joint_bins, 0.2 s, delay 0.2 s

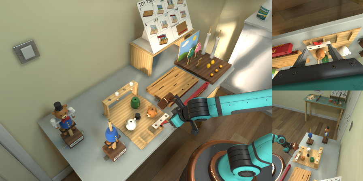R joints -44 -24 138 -25 44 52, 400 235 72, 50 7 -86, -13 99 0, 68. Camera 69 709 875, 54 -42 -73, -62 -79 0

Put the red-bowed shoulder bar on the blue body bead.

132 134 131 126 119 129 97
